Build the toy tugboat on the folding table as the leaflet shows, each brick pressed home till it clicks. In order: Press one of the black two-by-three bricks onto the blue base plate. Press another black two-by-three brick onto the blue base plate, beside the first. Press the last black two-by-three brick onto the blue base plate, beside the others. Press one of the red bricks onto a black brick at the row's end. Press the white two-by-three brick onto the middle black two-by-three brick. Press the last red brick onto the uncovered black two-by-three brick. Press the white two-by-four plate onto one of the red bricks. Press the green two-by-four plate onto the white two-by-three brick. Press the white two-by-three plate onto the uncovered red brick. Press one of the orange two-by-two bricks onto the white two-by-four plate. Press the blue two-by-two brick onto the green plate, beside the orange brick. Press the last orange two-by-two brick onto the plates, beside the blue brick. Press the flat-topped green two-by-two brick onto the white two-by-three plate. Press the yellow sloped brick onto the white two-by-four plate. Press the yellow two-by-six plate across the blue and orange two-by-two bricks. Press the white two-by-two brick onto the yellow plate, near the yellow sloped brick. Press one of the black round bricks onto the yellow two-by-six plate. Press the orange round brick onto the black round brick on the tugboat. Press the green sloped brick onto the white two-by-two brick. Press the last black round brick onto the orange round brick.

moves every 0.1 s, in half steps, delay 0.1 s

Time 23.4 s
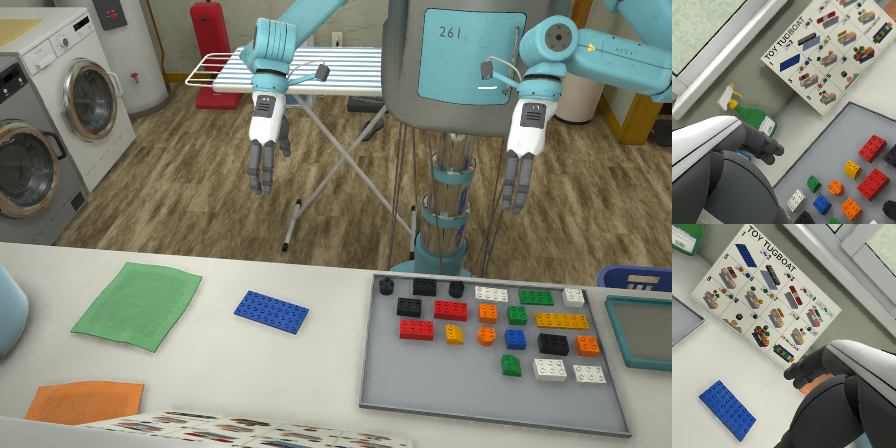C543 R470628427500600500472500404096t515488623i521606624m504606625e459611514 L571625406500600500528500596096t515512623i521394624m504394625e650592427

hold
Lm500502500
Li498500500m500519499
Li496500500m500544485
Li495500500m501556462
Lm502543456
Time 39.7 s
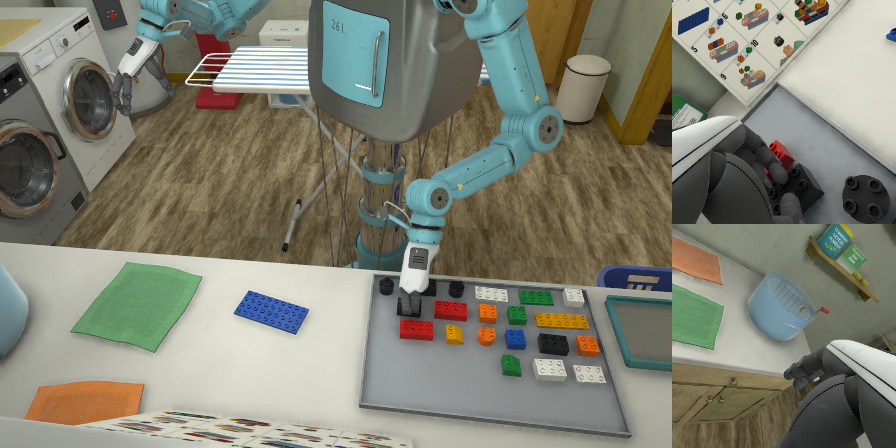C543 R390628499500600500427500432096t515488623i521606624m504606625e425611579 L532692396500600499522500598004t517468607i518442608m506457574e599633460

Li501505500
Lt500497500i500505500
Lt500497500i500505500
Lt500497500i500503500
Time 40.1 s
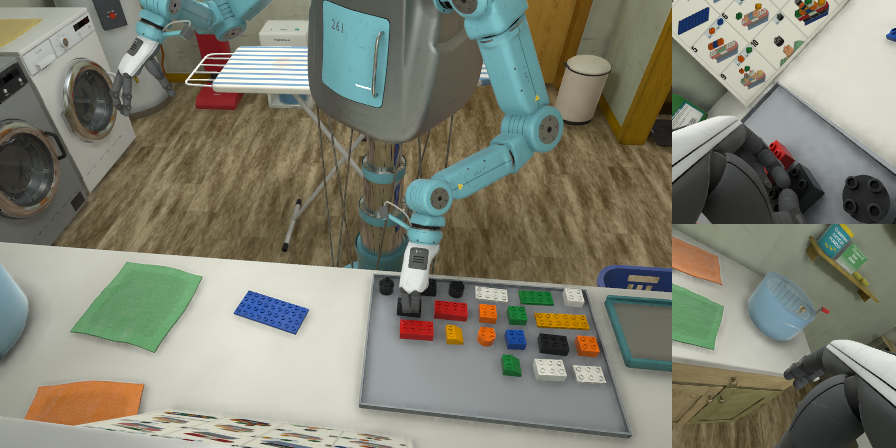C543 R390628499500600500427500432096t515488623i521606624m504606625e425611579 L532692396500600499522500598000t517465607i519447608m506457574e599633460

Lt500496500
hold
Lt500495500
Lt500501500i499495500
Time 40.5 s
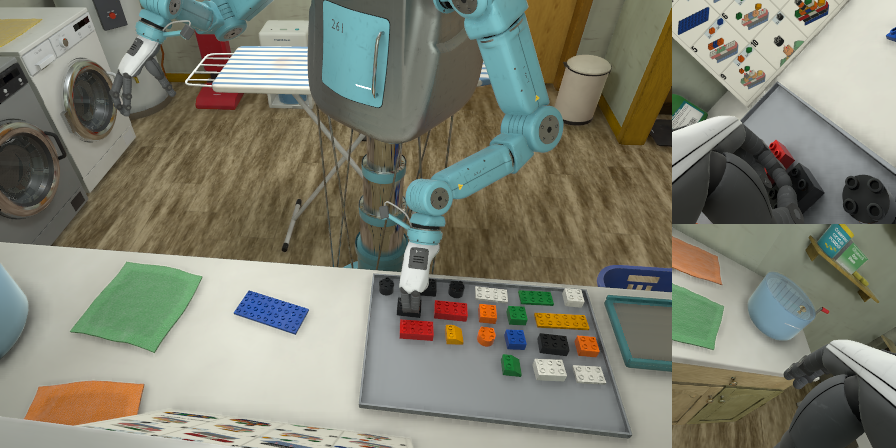C543 R390628499500600500427500432096t515488623i521606624m504606625e425611579 L532692396500600499522500598000t517461607i519448608m506457574e599633460

Lt500507499i499490499
L500500500t500513500i498485499
L500498500t500513499i498485499
L500496500500502500500t500510500i499490500
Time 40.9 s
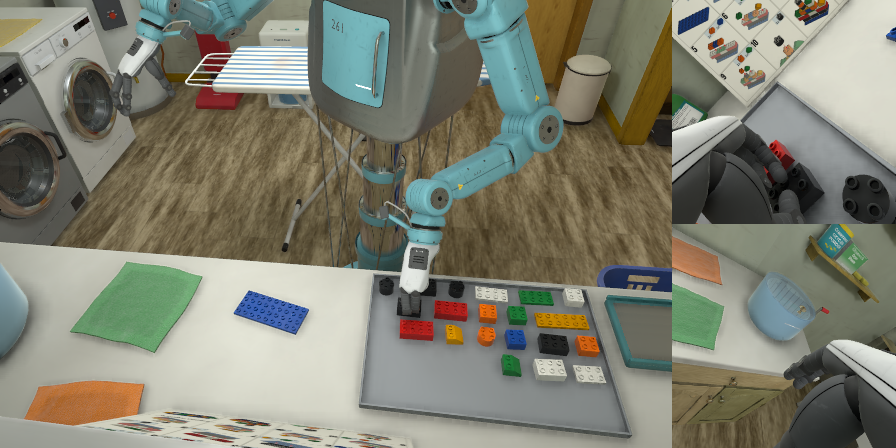C543 R390628499500600500427500432096t515488623i521606624m504606625e425611579 L532692396500600500522500598011t517471606i517434607m506457574e599633460

L500496500500506500500
L500494500500514500500
L500490500500522500500
L501484498500528500500
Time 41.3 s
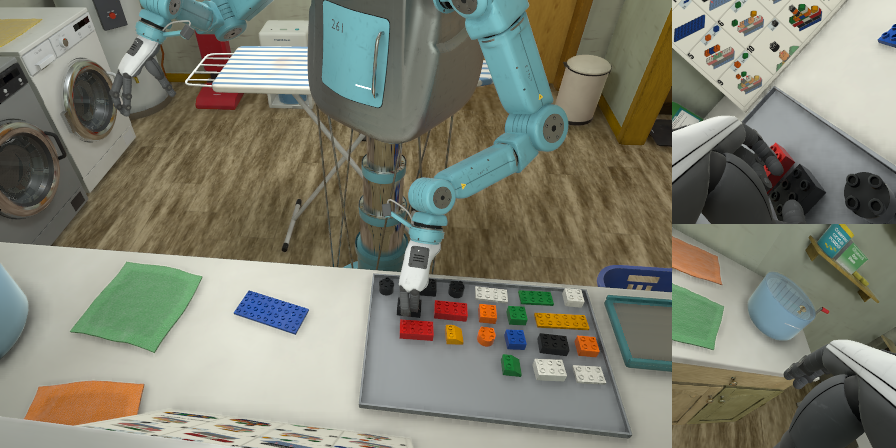C543 R390628499500600500427500432096t515488623i521606624m504606625e425611579 L532690396500600499531501595018t517476606i517430607m506457574e602630457

L501480498500532500500
L501478496500534500500
L502480494502532501500
L502482494502530501500
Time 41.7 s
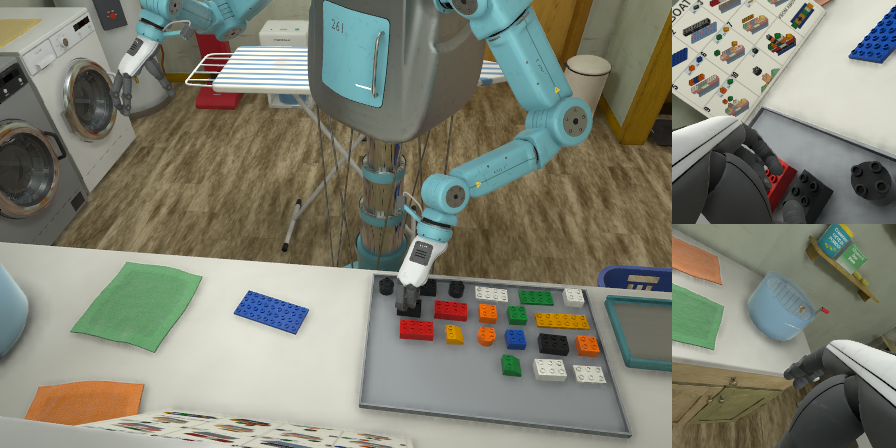C543 R390628499500600500427500432096t515488623i521606624m504606625e425611579 L532686396500600499552500585018t517476606i517430607m506457574e609623450

L502486497500526500500
L501492498500518500500
L500498500502510501500
L500500500
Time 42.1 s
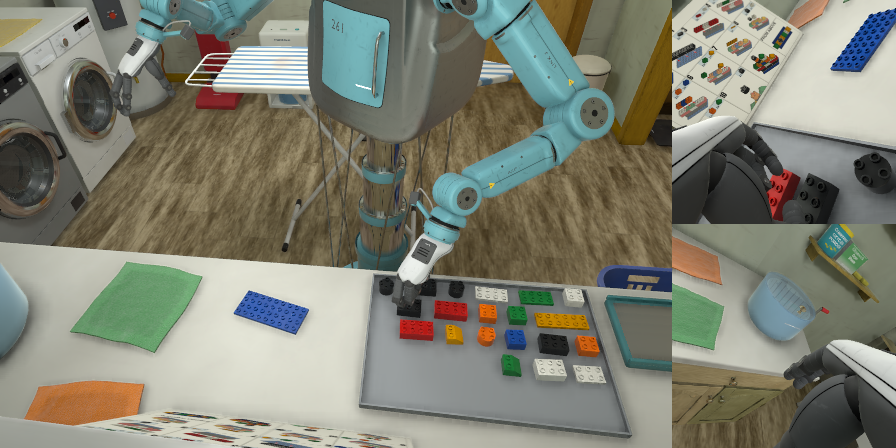C543 R390628499500600500427500432096t515488623i521606624m504606625e425611579 L532684395500600500564501577018t517476606i517430607m506457574e612617444

hold
hold
hold
L500512500
L499526502
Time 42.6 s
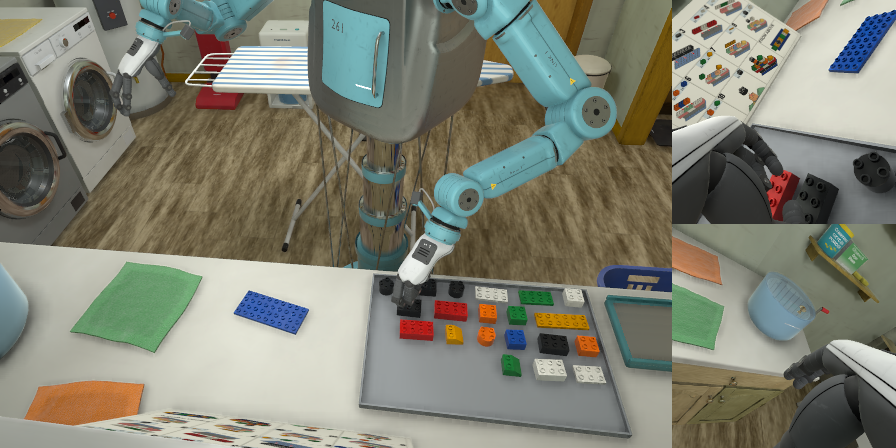C543 R390628499500600500427500432096t515488623i521606624m504606625e425611579 L533685395500600500564500577018t517476606i517430607m506457574e612618444

L499534502
L499534502500500497500
L498526499
L500516500500500500500t500497500i500503500
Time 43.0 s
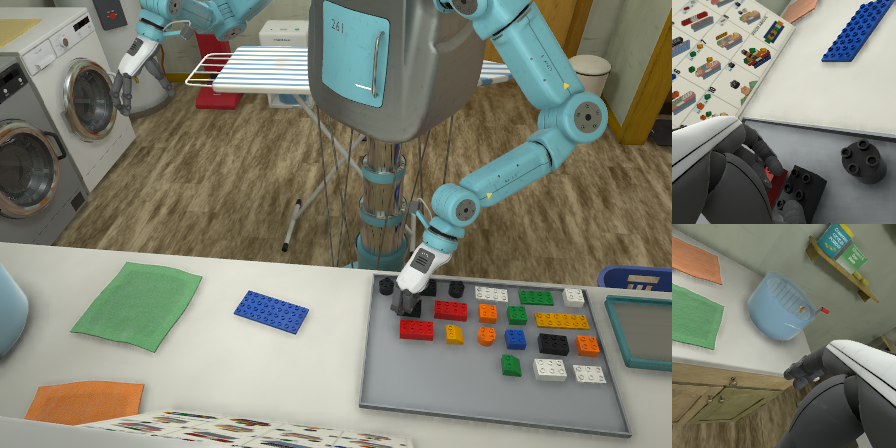C543 R390628499500600500427500432096t515488623i521606624m504606625e425611579 L532692395501600500564500577018t517476606i517430607m506457574e609621446

L500510500t500495500i500505500
L500506500
Li500505500
Li500505500
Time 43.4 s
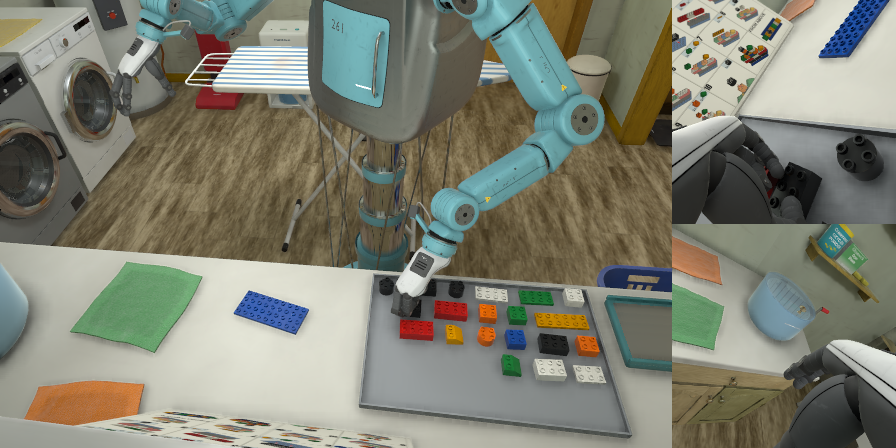C543 R390628499500600500427500432096t515488623i521606624m504606625e425611579 L532693395500600500564500577012t517472606i517435608m506457574e609621446

Lt500498500i501505500
Lt500498500i501505500
Lt500497500i500500499
Lt500498498i501503498m500500499
Lt500494497i501507496m500500497
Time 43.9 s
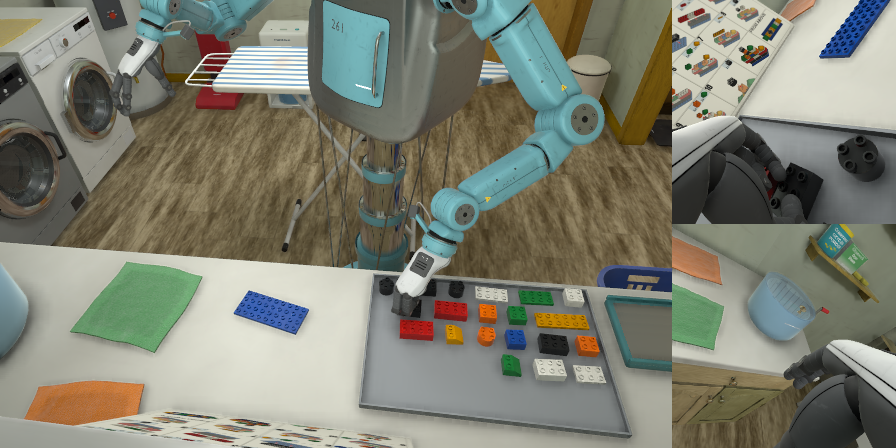C543 R390628499500600500427500432096t515488623i521606624m504606625e425611579 L532693395500600500564500577009t518471607i518437608m506457574e609621446

L500494500t501491496i502511495
L500478500t500491496m500500497
L483462502t500490496i502511495m500500497
L453452504500502500500i502511495m500500497
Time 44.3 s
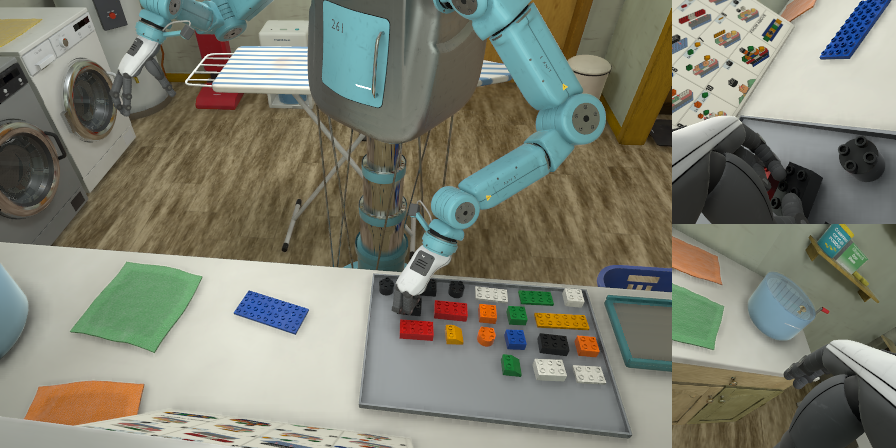C543 R390628499500600500427500432096t515488623i521606624m504606625e425611579 L532690395500600500564500577009t519471607i518437608m506457571e610620445

L423458507500504500500m500500497
L400478510500508500500t499493496i501508496m500500497
L387494510500508500500t499495497i500506497m500500497
L384500510500508500500m500500497
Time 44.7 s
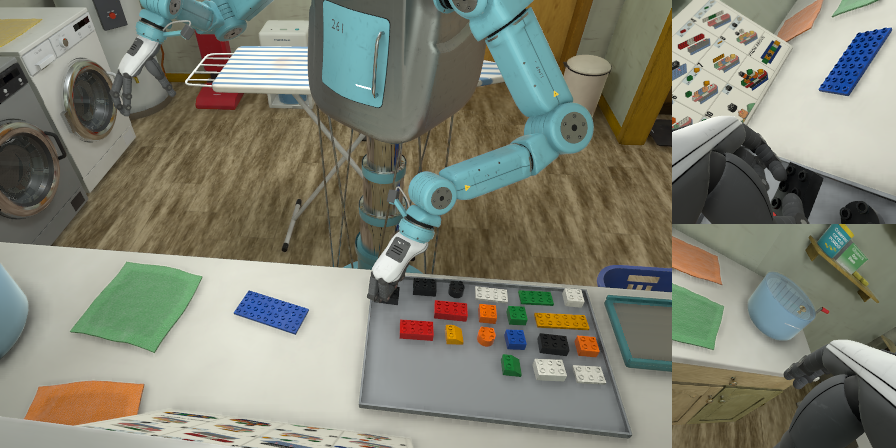C543 R390628499500600500427500432096t515488623i521606624m504606625e425611579 L515683397500600500567500574009t519471607i518438608m506456567e596627442

L384502510500508500500m500500497
L384504510500510500500i501507497m500499498
L384506510499510502500t499494497i501508497m500499498
L386508512499508502500t499492496i502509496
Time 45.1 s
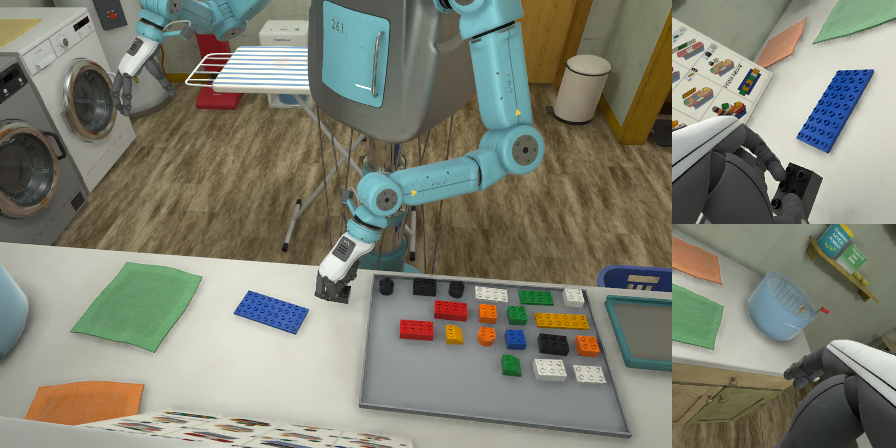C543 R390628499500600500427500432096t515488623i521606624m504606625e425611579 L490684399501600500572499570009t519470607i518438608m506456564e574633440

L386510512500508500500i502510495m500499499
L386510512500508500500t499490495i502511494
L390510510500508503500
L396510509500510503500
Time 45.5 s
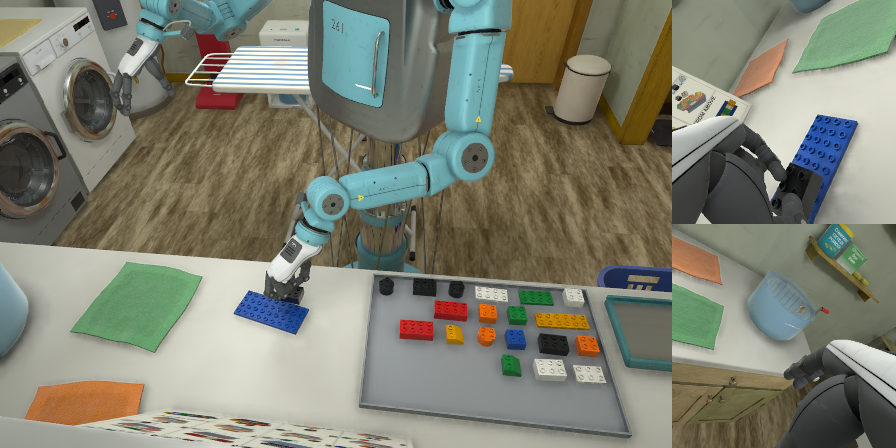C543 R390628499500600500427500432096t515488623i521606624m504606625e425611579 L466686402501600500575499566009t518470607i518438609m506455563e551632440

L414510508499508502500
L444512506500506500500
L472510503
Lt499492496i502510495
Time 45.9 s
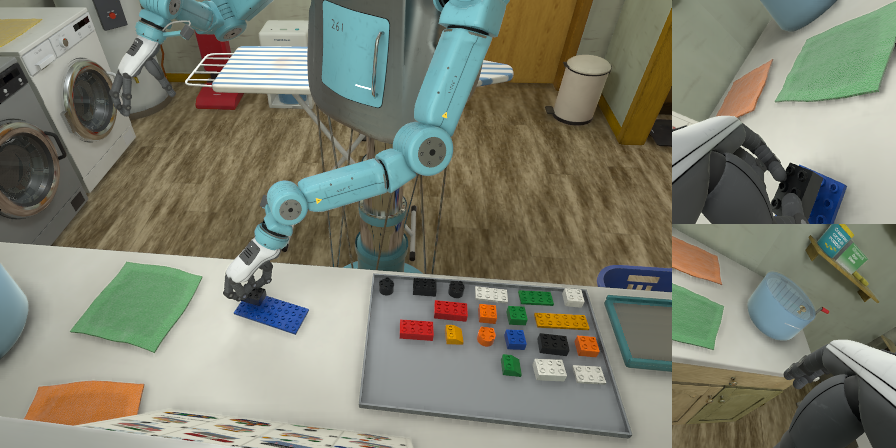C543 R390628499500600500427500432096t515488623i521606624m504606625e425611579 L451689403501600500579499561009t518470607i518438609m506455563e537628440

Lt499495497i501507496
Lt499496498i501506497
hold
hold
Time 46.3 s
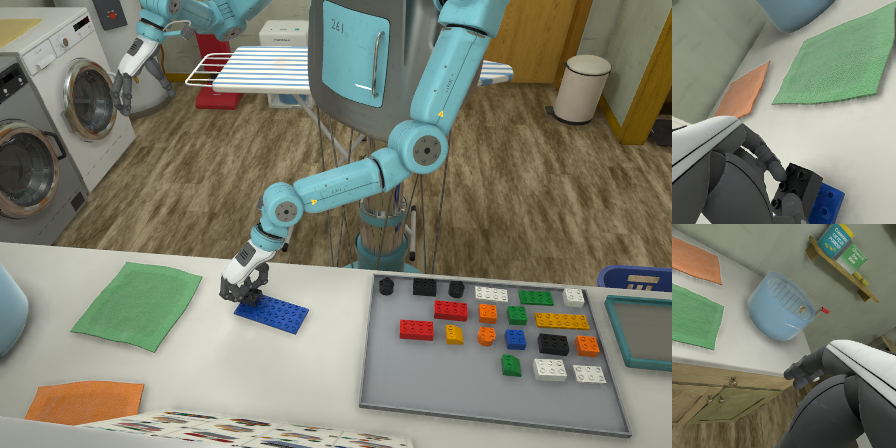C543 R390628499500600500427500432096t515488623i521606624m504606625e425611579 L450689403500600500579500561009t518470607i518438609m506455563e537628441

L501506498500504500500
L503510500500506500500
L501510498499506502500
L500510497
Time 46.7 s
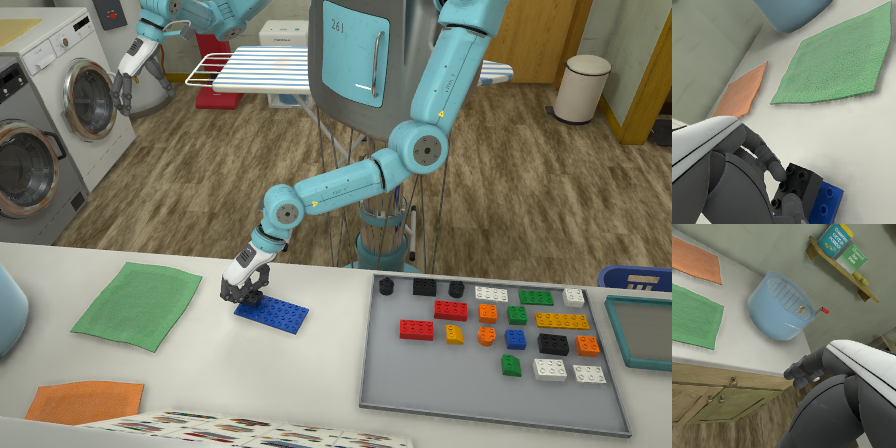C543 R390628499500600500427500432096t515488623i521606624m504606625e425611579 L450690403500600500581500559009t518470607i518438609m506455563e537628440

L498508496500500500500
L498504496
L500504497
L501504498
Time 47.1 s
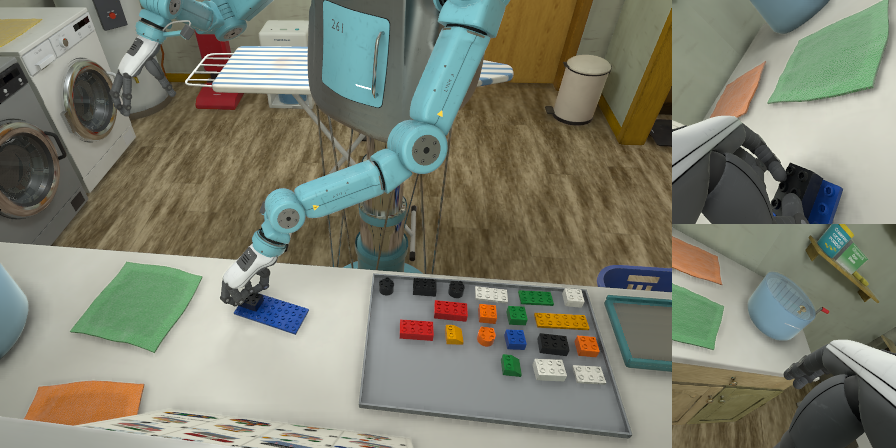C543 R390628499500600500427500432096t515488623i521606624m504606625e425611579 L450692402500600500581500559009t518470607i518438609m506455563e537627440

L501510498
L503514500
L504520501500500497500t498495497i501507496
L506524502t499494497i502508496
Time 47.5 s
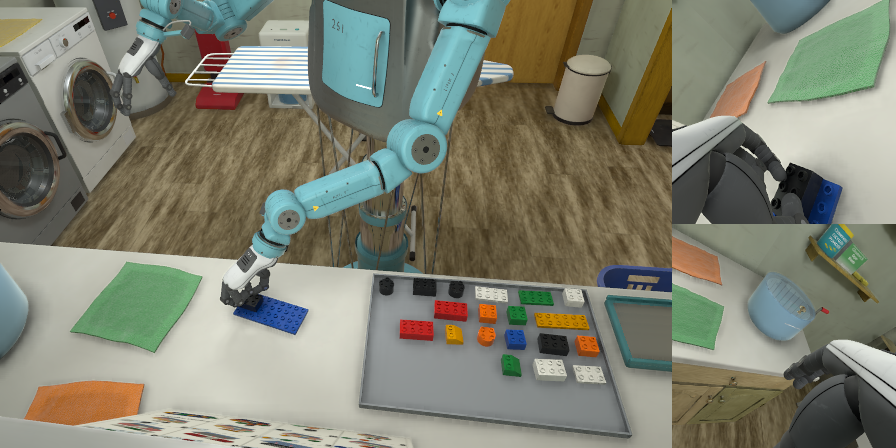C543 R390628499500600500427500432096t515488623i521606624m504606625e425611579 L450692402500600499581501559009t518470606i518437608m506455563e536627440

L508528503t499493497i502509496
L509528502502500497500t499492497i502511496
L509530502t500491496i502511495
L510534503501500496500i502512495
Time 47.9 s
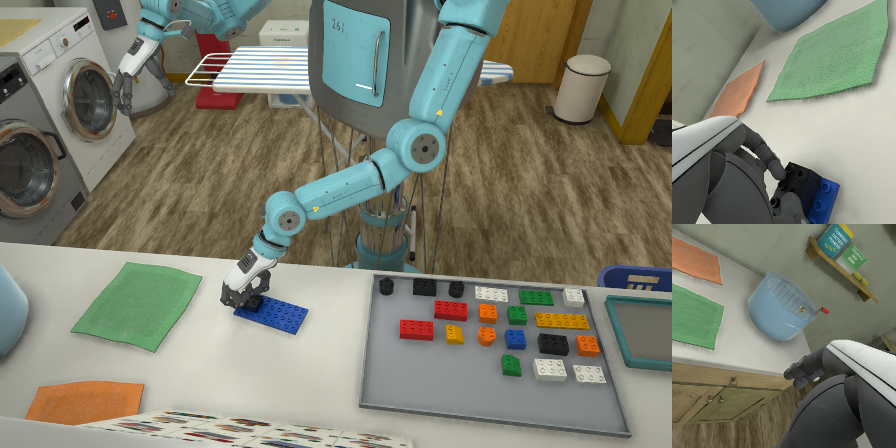C543 R390628500500600500427500432096t515488623i521606624m504606625e425611579 L450693402500600500581500559009t518470606i518437608m506455563e536627440

hold
hold
L507522501
L504512501501500498500t500493498i501509497
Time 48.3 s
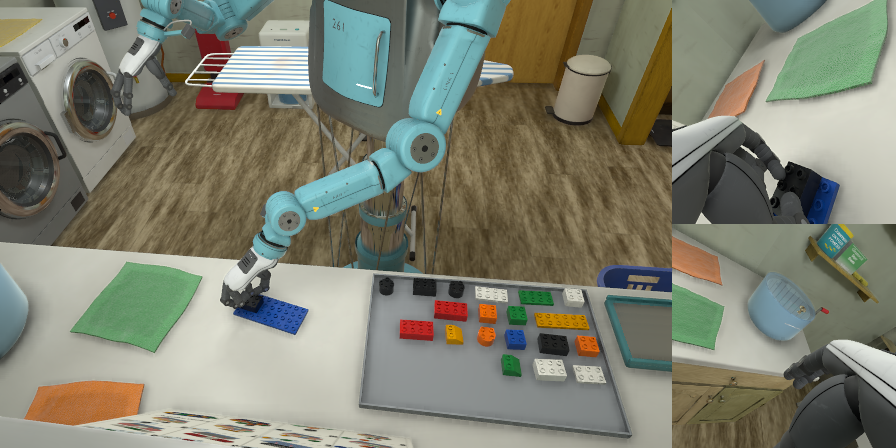C543 R390628500500600500427500432096t515488623i521606624m504606625e425611579 L450693402500600499581500558010t519470605i518437607m506455563e536627440

L502504501t500498499i501503499
L500498500500500500500t500501500i500499500
L500496500t500502500
L500494500t500503501i500498500
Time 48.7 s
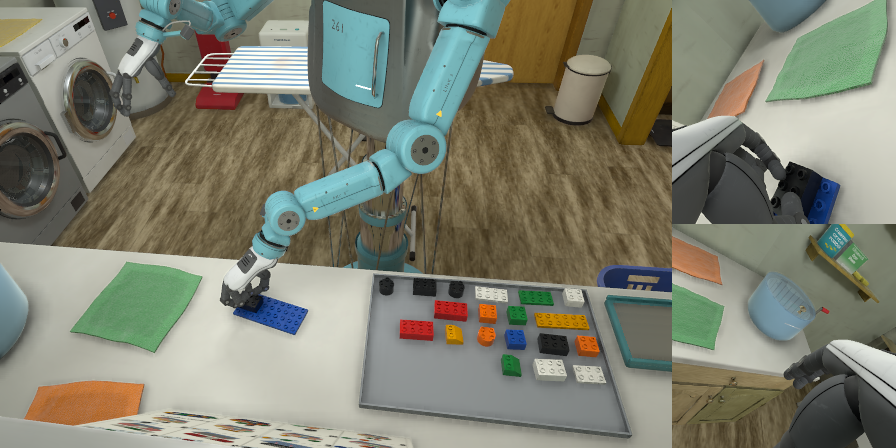C543 R390628499500600500427500432096t515488623i521606624m504606625e425611579 L450693402500600499581500558010t519471606i518436608m506455563e536627440

L506488499t499505500i499494500m500501503
L517482501m500501506
L546482503500498500500e559518490
L576486504500496500500t499502500m500500506e586524492
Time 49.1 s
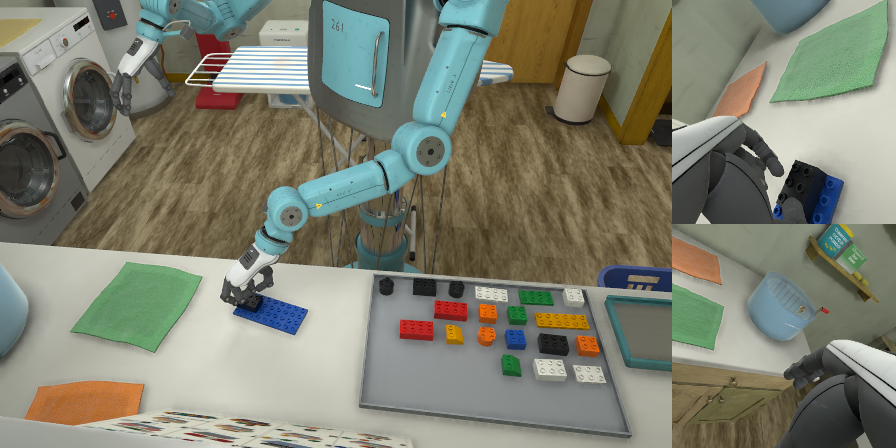C543 R390628499500600500427500432096t515488623i521606624m504606625e425611579 L454689402500600499581500559017t518475606i517431608m506456567e542629439

L595490506500494500500m500500506
L605492507500492500500
L607496506500490500500
L607496506500490500500m500500502
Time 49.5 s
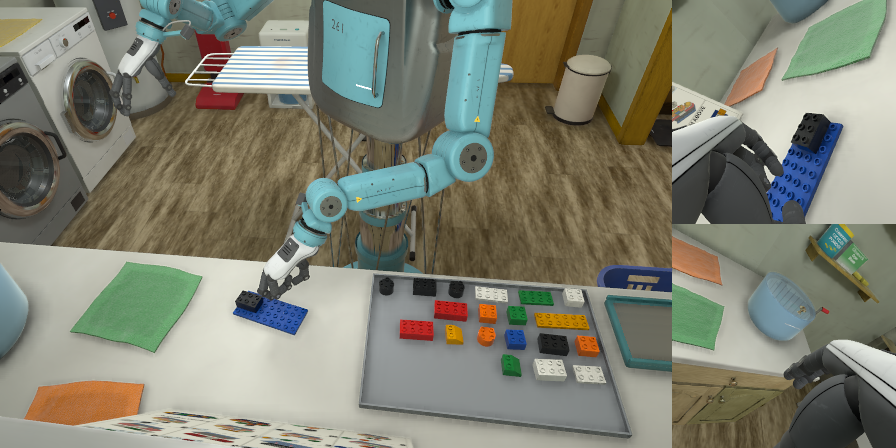C543 R390628499500600500427500432096t515488623i521606624m504606625e425611579 L476688404500600499577501563019t517477606i517430608m506456573e565634440

L607496506501490498500
L606496508501490498500
L606496508502490501500
L607496506500492500500
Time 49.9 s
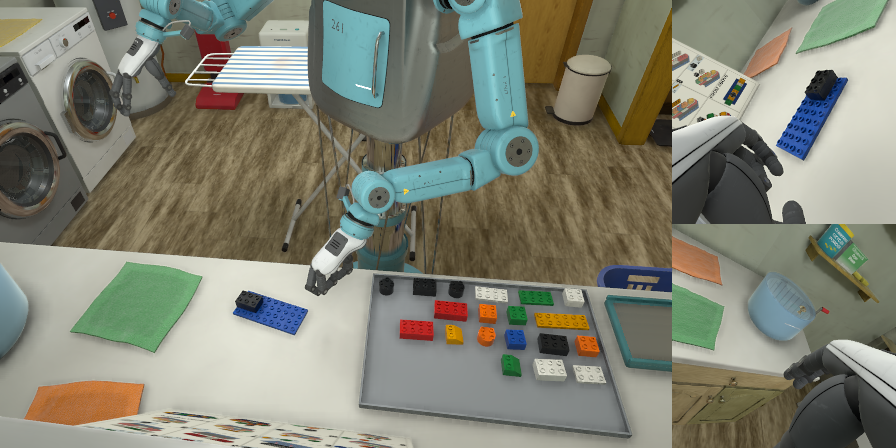C543 R390628499500600500427500432096t515488623i521606624m504606625e425611579 L499686405500600499573501569019t517477606i517430608m506456574e586632443

L607496506501492498500
L606496508501490498500
L606496508500490500500
L606496508500490500500e586444517
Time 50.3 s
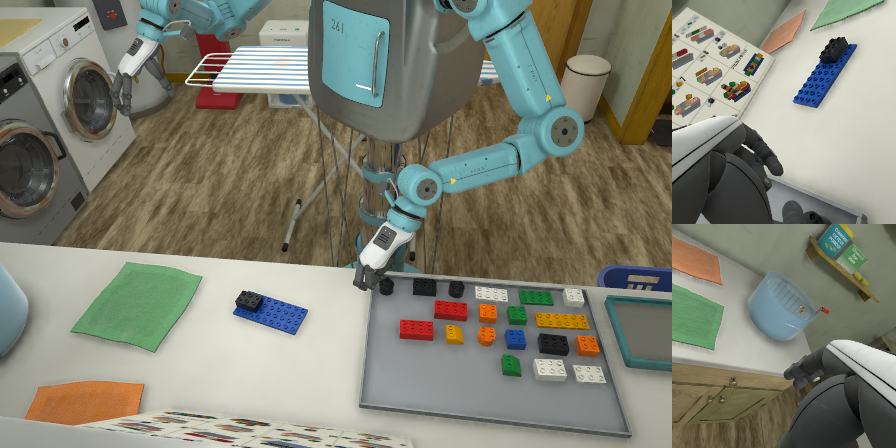C543 R390628499500600500427500432096t515488623i521606624m504606625e425611579 L521685407500600499568501573019t517477606i517430608m506456574e606624448

L600496506501490498500e577442515
L589496504501492498500
L566498504501492498500
L542500502
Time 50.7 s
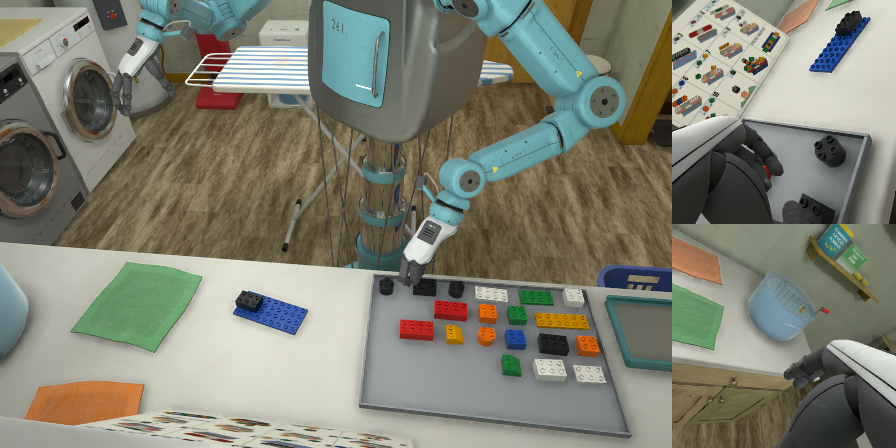C543 R390628499500600500427500432096t515488623i521606624m504606625e425611579 L540684408500600500563500578019t517477606i517430608m506456574e620613451

L520500501
L506500499500498500500
hold
hold
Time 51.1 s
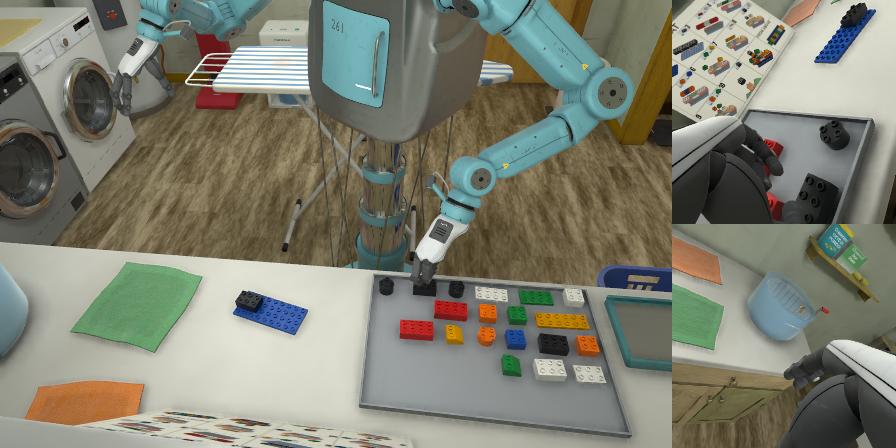C543 R390628499500600500427500432096t515488623i521606624m504606625e425611579 L542684408500600500562500579019t517477606i517430608m506456574e622612453

hold
L499514502
L499526502
L499534502
